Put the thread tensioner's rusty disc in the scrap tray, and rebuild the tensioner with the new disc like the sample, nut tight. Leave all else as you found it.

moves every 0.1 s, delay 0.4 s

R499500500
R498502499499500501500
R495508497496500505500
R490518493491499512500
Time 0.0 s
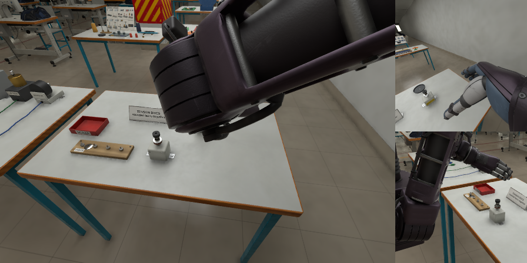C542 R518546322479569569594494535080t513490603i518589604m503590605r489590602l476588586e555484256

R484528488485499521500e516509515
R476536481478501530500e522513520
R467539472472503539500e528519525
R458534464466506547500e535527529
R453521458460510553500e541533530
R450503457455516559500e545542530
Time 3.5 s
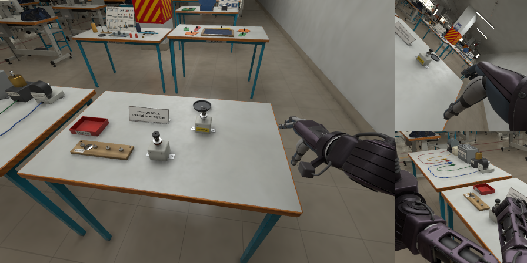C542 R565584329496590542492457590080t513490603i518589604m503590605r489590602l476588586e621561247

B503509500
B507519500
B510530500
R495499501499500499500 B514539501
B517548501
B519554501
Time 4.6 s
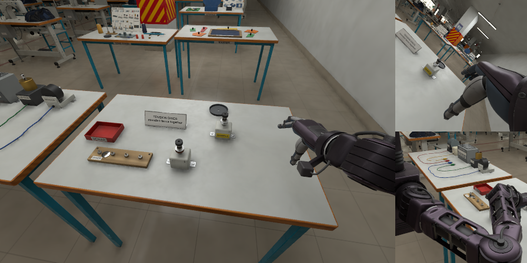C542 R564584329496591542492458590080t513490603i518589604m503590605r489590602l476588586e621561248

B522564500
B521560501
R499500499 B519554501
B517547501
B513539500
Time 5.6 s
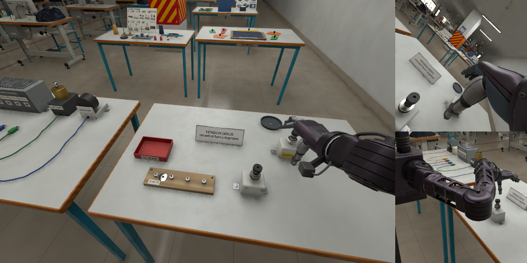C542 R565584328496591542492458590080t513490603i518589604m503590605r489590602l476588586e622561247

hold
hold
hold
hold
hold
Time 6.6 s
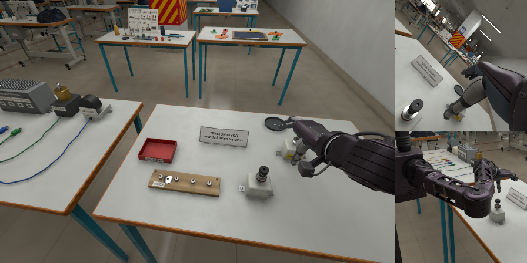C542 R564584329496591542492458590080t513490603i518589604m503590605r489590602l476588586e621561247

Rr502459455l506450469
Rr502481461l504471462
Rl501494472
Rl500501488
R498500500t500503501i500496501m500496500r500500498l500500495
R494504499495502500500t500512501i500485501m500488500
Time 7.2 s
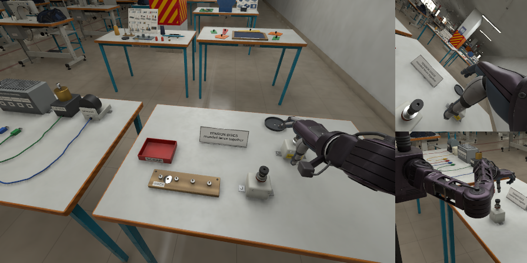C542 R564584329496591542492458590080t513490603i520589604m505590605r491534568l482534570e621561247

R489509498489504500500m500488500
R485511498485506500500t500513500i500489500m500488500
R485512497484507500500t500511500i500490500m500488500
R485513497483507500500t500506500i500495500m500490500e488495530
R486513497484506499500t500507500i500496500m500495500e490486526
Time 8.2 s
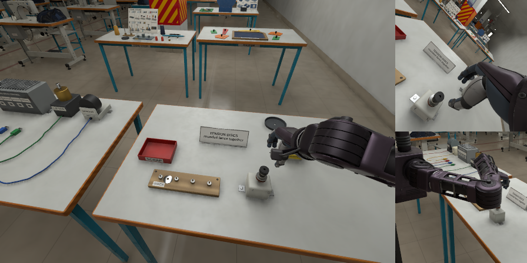C542 R556593326500600509505491600045t513511605i520568606m505568605r491534556l482533550e614558265

Ri500502500
R499501499
hold
hold
R499506499t500502500i500499500m500499500e502497498
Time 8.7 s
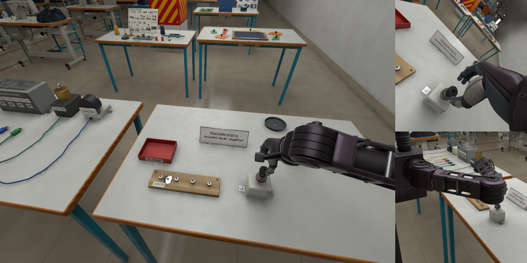C542 R554602325500600500508500600040t513513604i520566605m505566605r492533556l482533550e612560269

R499513499t500507500i500497500m500497500r500500499l500500499e501495499
R499516499t500504500i500496500m500495500r500501500l500501500e501497499
R499513499t500504500i500498500m500498500l500500499
R499508499t500499500l500500501
Rt500499500i500499500m500499500
Rr500499500
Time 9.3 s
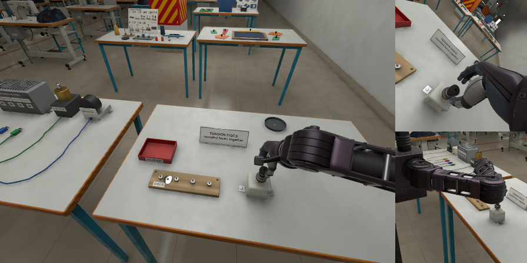C542 R554604325500600500508500600038t513514604i520565605m505566605r492534555l482533550e612559269

Rt500504500i500495500m500495500
Ri500495500m500495500
Rt500504500i500495500m500495500
Rt500504500i500495500m500499500
Rt500504500i500497500
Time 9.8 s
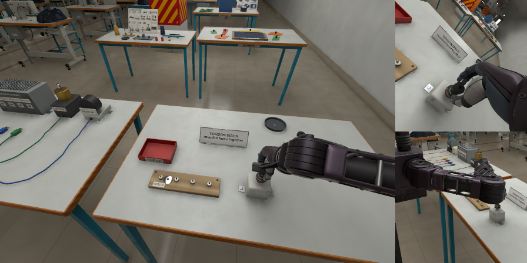C542 R554608325500600500508500600033t513516604i520562605m505562605r492534556l482533550e612560269

Rt500504500i500500499m500501500
Rt500504500i500501500
Rt500504500
Rt500502499i500497499m500497499l500500499
Rt500506498i499493498m500494498r500500498l500500498
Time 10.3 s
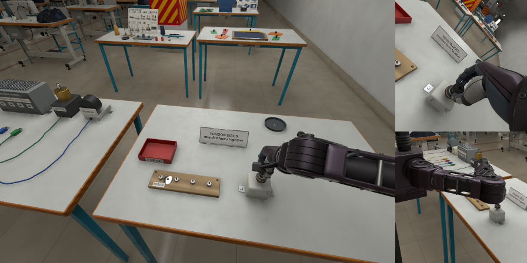C542 R554608325500600500508500600023t513523604i520557606m505559606r492533556l482533551e612560269

Rt500506498l501500498
Rt500507498r500500497l501500498
Rl501500498
Rr500500498
Rt500507498r500500498l500500498
Rt500508498r500500498l500500498
Rr500500498
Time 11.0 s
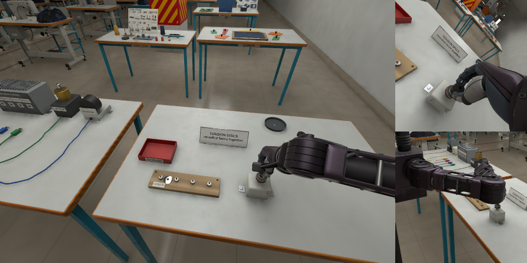C542 R554608325500600500508500600020t513525604i520557605m505558605r492533552l483533547e612560269

Rr500500498l500501498
Rm500495499r500501498
Rt501509498i499494499l500501498
Rr500501499
hold
Rr500501499l500501499
hold
R500499499500489500500t501515495i499491498m500492497
R500500499500469500500t501518493i499490497m500490496r499501499
R499500498500454500500t501519493i499489497m500490496
R499499498500449500500t501519493e510491482
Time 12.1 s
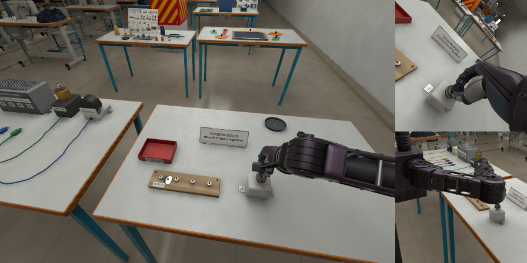C542 R554608325500600500508500600019t513525604i520557605m505558605r492535548l482535543e612560269

R499499499500449500500i498488497m499489497r500501500
R499499499500449501500
R498499499500449501500
R498499500500448500500
R498499499500447500500
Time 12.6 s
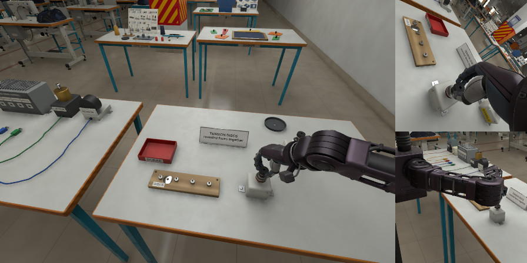C542 R554608324501600499441501581018t513526604i520556605m505558605r491536547l482535543e616557261

R498499499500446500500
R497499499501452501500t500512496i499494498m500495498
R497499498500467501500t500502500i500499500m500499500e486499520
R497499498t500499500i500503500m500503500
R499500500500504499500t500498499i500505500m500505500
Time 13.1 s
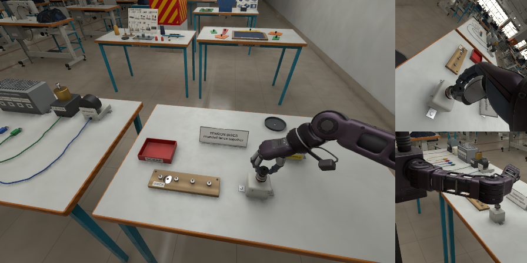C542 R554608325500600500400500505018t513525604i520555605m504556605r491536547l482535543e611559270

R500502500500517499500t500498499i500506500m500506500
R500502500500529499500m500503500
R500501499500538499500e516494476
R500499499501546499500t500498500r500498502l500499503
R499499499501550500500m501499500r500499503
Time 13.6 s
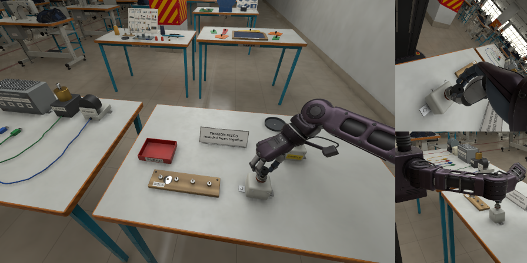C542 R554608325499600500401499486026t513520604i519559605m504560605r491536547l482535543e609559274

R498499499500550500500t499499501r500498506l501498505
R498500499500549500500l500500503
R498500499500549500500r500500502l500500502e502494496
R499500500500551500500r500500502l500500501
R499498501501553500500l500500501
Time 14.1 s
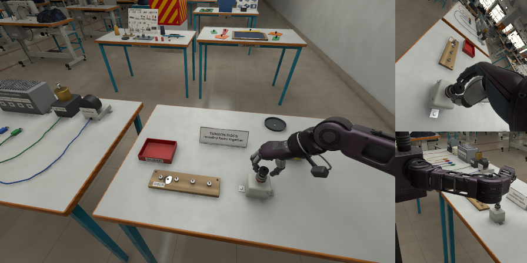C542 R554609325501600500419501559030t513518604i520561605m505561605r492535550l482534546e616556263

R499499501501557500500e486500526
R498499501501557500500r500500502l500500501e476484538
R497500501500552500500e466458543
R498499501500545499500r500500501l501500501e458439540
R501499500500546499500e445434537
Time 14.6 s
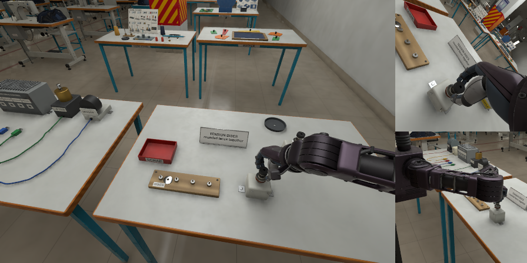C542 R554609325500600499485501599029t512518605i520561605m505561605r492534554l481534548e615556264

R502498500500551499500e438442532
R502498500500558499500l500499501e433453528
R500498500499560499500e434466522
R499499500499554499500t500506500i500495500m500495500e443477516
R497499500500536499500e463487509
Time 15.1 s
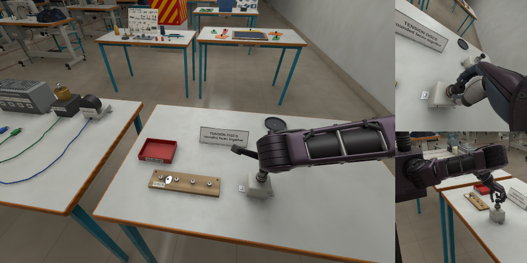C542 R554609325499600500572501569029t512518605i520561605m505561605r492534556l482534550e591530286

R498499499500509500500t500506500i500495500m500495500
R500499499500476500500t501500500i500495500m500495500e503490493
R500499500500452500500t501503499i500499500m500499500
R499499499500441500500t501513497i500496499m500497499r500500499l500500499e531492481
R498500498500441500500t500522493i499494498m500494497r500500497l501500498e549505478
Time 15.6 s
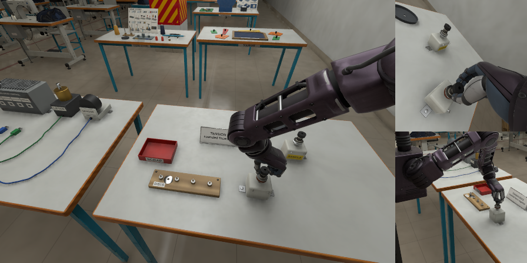C542 R555609325500600500600500505022t512522605i520557605m505556605r492534556l482533550e569519293

R499500498500441500500t500524492i499491497m500491496e565522472
R499500499500441500500i499490497l501501498e574537464
R499499499500440501500i499488497m499489496r500500498l501500498e572544456
R500499499500442500500r500500498e558544456
R500500499500445500500r500500498l500500498e537529465
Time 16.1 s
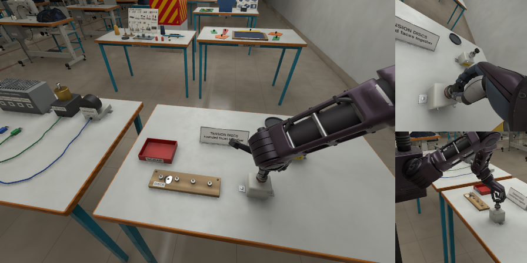C542 R555609325500600500555500584018t513524604i520556605m505555605r492534553l482533549e587519283

R499500499500449500500
R499500499500457501500t501520493i498488496m500488495r500500498l500500498
R500499500500465501500e498491497
R500499500500470501500e504509498
R500499500500470500500r500501498l500501498e510528498
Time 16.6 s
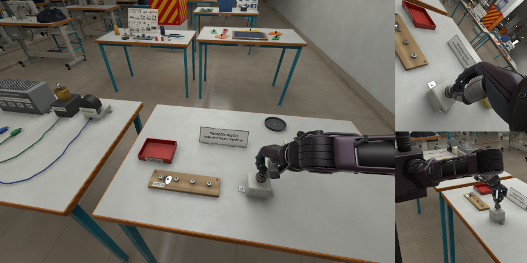C542 R554609325501600499469501595018t512525604i521556606m505556606r492534551l483533546e609535268

R499500500500464500500t501518494i498491497m500490496e511541501
R499500500500457500500t501516495i498492497m500491496
R499499499500450501500t501518494i498491497m500490496r500501499l500501499
R499499499500445501500t501520493i498489497m500489496
R499499499500450501500t501511497i499494499m500494498
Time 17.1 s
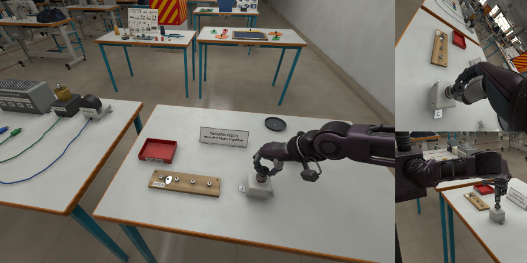C542 R554609325501600500416501555018t512524605i521555605m505555605r492534548l482534544e612541266

R498499499501467501500t500501500i500499500m500499500r500499500l500499500
R498499498501484500500t500498500i500502500m500502500e492498510
Rt500497500i500504500m500504500
R499499499500498499500t500495500i500506500m500506500r500500502l500500501
Ri499504500r500500503l500500502
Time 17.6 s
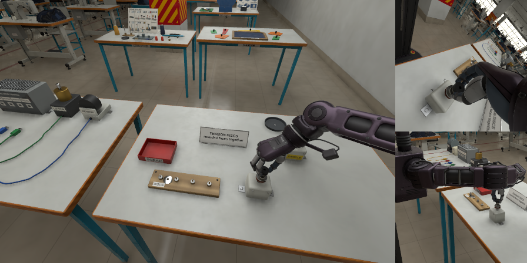C542 R554609325499600500402499479019t513523605i521556606m505556605r492535547l482534543e607551276

Rm500502500r500499503l501499505
R499500499500503500500t500499500r500500505
R500500499500521499500
R500500499500543499500t500501500
R500500499501553500500r500500502l500500502e520488468
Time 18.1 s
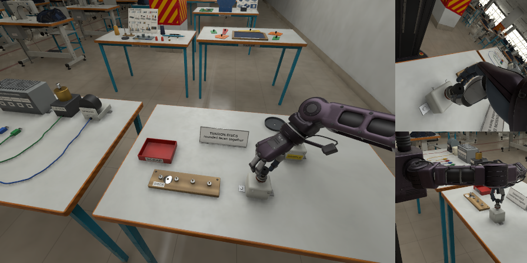C542 R554608325500600500404500473030t512518605i520561606m505561605r492534550l482534544e606549278

R499499499501553500500
R498499499500548500500
R498499499500542501500e503483488
R498499499500538501500e504495491
R498500499500539500500e505512495
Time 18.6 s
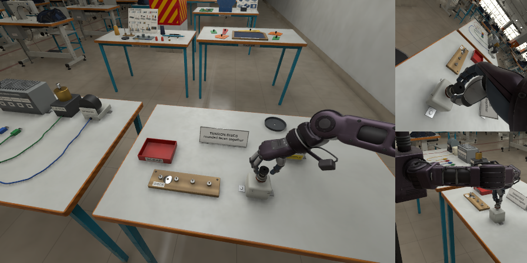C542 R555609325501600500407501538030t512518605i520561605m505561605r492534555l482533549e612545267

R499500500500544500500e505524499
R500499501501550500500
R500498502501554500500
R498499501501558500500e476494536
R497500501500559500500e463476545
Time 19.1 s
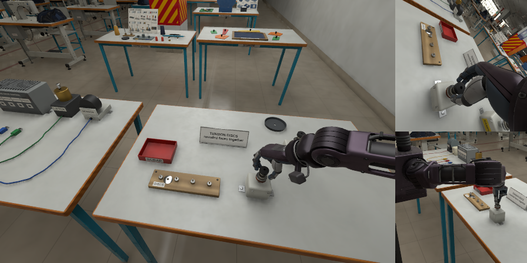C542 R554609324500600499455501589030t512518605i520561605m505561605r492534555l482533550e614545264

R498500501500560499500e446453549
R500499501500561499500e433441544
R501498500500561498500e430447535
R501498500500561498500e435463526
R501498500499560499500t500507500i500495500m501495500e444477519
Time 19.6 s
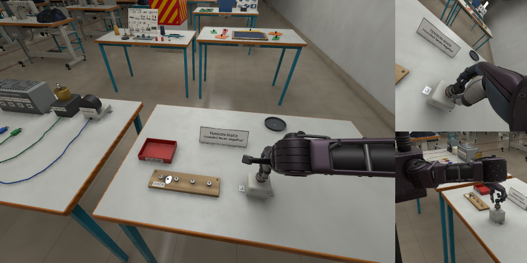C542 R554609325499600500540501592030t512518605i520561605m505561605r492534555l482533550e606544276

R500498500500544500500e464488511
R499498500500522500500t500507500i500494500m500495500e480493505
R500499499500488499500t501501499i500494500m500494500e489485496
R500499499500460499500t501500499i500499500
R499499498500444500500t501507498i500498499m500499499e525490483
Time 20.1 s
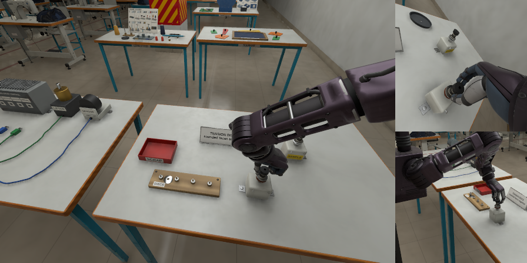C542 R555608325500600500600500509023t512522605i520557606m506558605r492534555l482533550e573522293

R499499499499441501500t500515496i499496498m500498498r499500499l500500499e546504479
R499500499499440500500t500520495i499491498m500494497r500500497l500500498e563521473
R499499499500440500500t500521494i498489497m500491497l501500498e574537465
R499499499501441501500t501520494l501500498e571546458
R499499500501441501500i498488496m499490496r500500498l501501498e561546454
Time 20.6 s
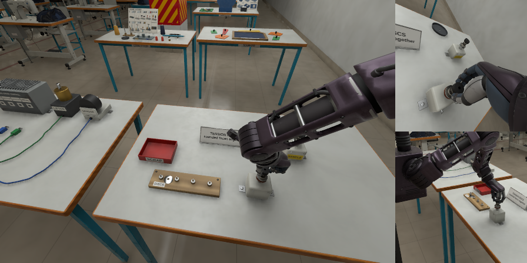C542 R555609325500600500583500556021t513522605i520556606m505555606r492534555l482533550e575517289

R499500500501443500500r500500498l500500498e542534460
R499500499500448500500
R499500499500453500500r499500498l500500498
R500499500500460501500e502494493
R500499500500465501500r500500498e504508497
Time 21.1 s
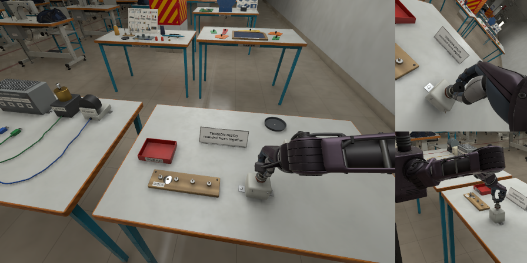C542 R554609325500600500485501599018t512525605i520556606m505556605r492534551l483533546e609537269

R499499500500466500500e507524499
R499500500501461500500e508535501
R499500499500455500500r500501499l500501499
R499499499500450500500
R498499499500445500500
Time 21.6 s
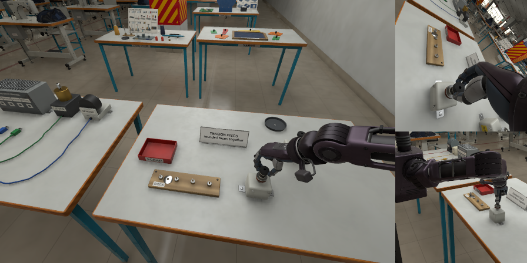C542 R554608325500600499425501566018t511524605i520556605m505555605r492534549l482533544e613539265

R498499499501450501500t501511497i499494498m500495498
R498499498500466501500t500501500i500499500m500499500
R498499498500494500500t500498500i500502500m500502500r500499500l500499501
R499499498500527499500t500497500i500505500m500504500e512495483
R500500498501548499500t501495499i500507500m500507500r500500502
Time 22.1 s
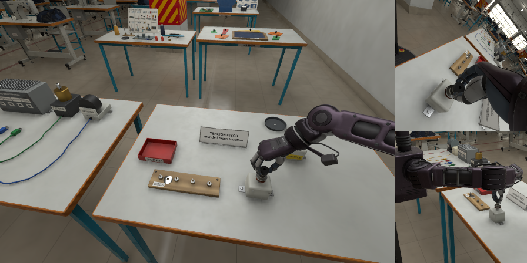C542 R554608325500600500401500488018t511524605i520556605m505555605r492534548l482534543e608551274

R500499499501554499500i500503500m500504500r500500503l500500501e517486471
R499499500501550500500t501497500r500499503l500500503
R498499500500546501500r500500505l500500503
R498500498500542501500t501500500m501499500e505492488
R498500498500540500500t501501500l501500503e504505493
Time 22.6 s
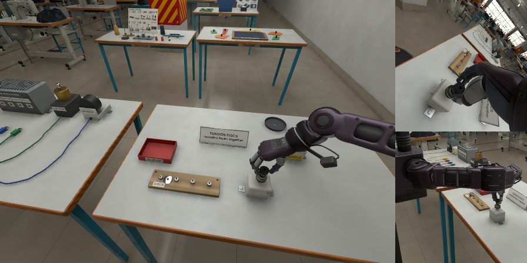C542 R555609325501600500404501529030t512518604i520562605m505561605r492534550l482533544e612548268

R499500499500544500500r499500502e503518498
R500499501500548500500
R500498502501553500500r500500501l500500501
R498499502501557500500
R497500501501559500500e469483543
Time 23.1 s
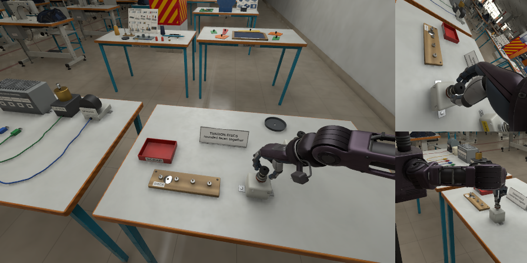C542 R554608325501600499443501582030t513518605i520561605m506561605r492534554l482533548e615545263

R497500500500560500500e451451549
R499499501500561499500e434432547
R502498501500562498500e427439538
R502497500500561498500e433458528
R501498499499560499500t500501500i500499500m500498500e442474521
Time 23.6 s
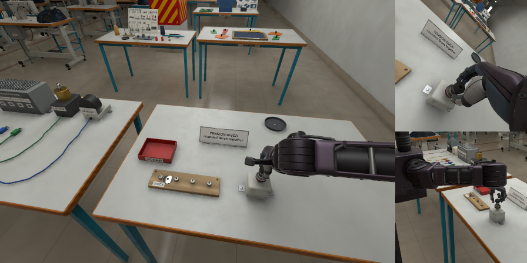C542 R553609325498600500543501590030t513518605i520561605m506561605r492534556l482533550e603542279

R500499499499549499500t500505500i500495500m500495500e457486514
R499499500500530499500i500495500m500495500
R499499500500499500500t500505500i500495500m500494500e486488499
R500499499500468500500t500500499i500494500m500494500e500482490
R500499499500448500500i500494500m500499500
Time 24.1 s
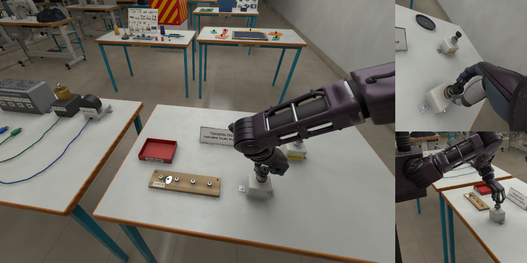C542 R555608325500600500599500513027t513519605i520559605m506559605r492534556l482533550e574522292

R499499499500441500500t500502499i500499499m500498499e539499480
R498499499500439500500t500510498i499496498m500496498r500500499e559516475
R497500498500440500500t501517496i498493497m499493497r500500497l500500498e573532468
R498500499500440501500t501519495i498489497m499490496e574544460
R498499499500440501500l501500498e565548455
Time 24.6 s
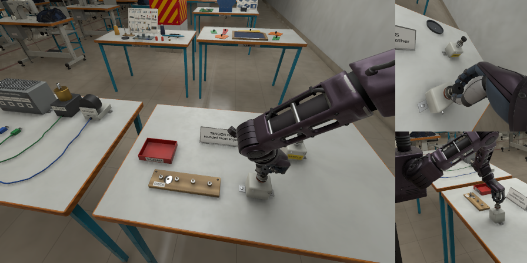C542 R555608325500600500586500551021t513520604i521554606m506554606r492534556l482533550e574517290

R499499499501444500500r500500498l501500498e547539458
R499500498500447500500r500500498
R498500498500451500500t501516495r500500498l500500498
R499499498500457501500e503493491
R499499499500464501500r500500498l500500498e504503495
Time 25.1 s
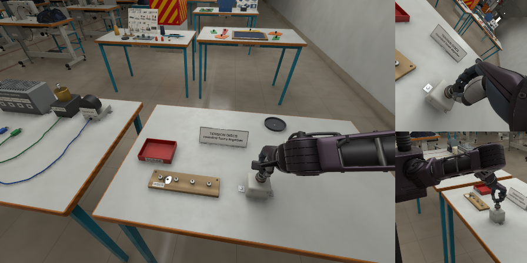C542 R554609325500600499490501600018t513523604i520556606m505554606r492534553l483533547e608536269

R499500499500467501500e506520499
R499500499499464500500e507533502
R500500499499458500500r499501498l500501499
R499499498499453501500
R499499498500446501500
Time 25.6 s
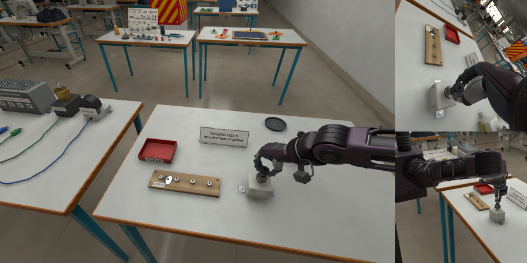C542 R554608325501600500431500572018t512523604i520555606m505554606r492533550l482533545e612536265

R499499498500447501500t501511497i499492498m500493497
R499499498500461500500t501503499i500498499m500498499
R499499498500479500500t500499500i500502500m500501500r500500501
R499499498500492500500t500497500i500504500m500504500
Rt500495500i500506500m500506500l500499501
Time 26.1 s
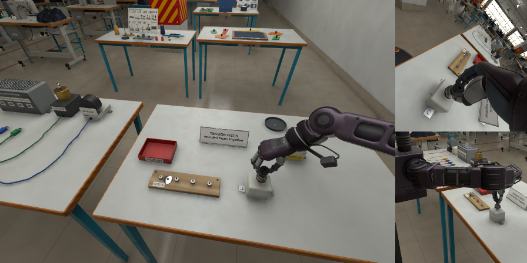C542 R554608325500600500400500493018t512523604i520555606m505554606r491534548l482534544e609550273

Rt501495500m500506499r500500502l500500502
Rt501498500i500502499m501503499l500499503
Rr500501504
Ri500499500r500500503
R499499500500505499500r500500503l500500501
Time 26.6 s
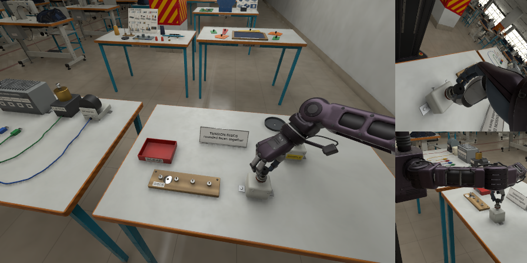C542 R554608325499600500404499474028t512519604i520560606m505559606r491534549l482534544e606551277

R499500500500525499500l500500501
R500500499500545499500r500500502e519491472
R500499498501553500500l501500501
R499498498501552500500l501500501
R498499499500548500500l501500501e508482481
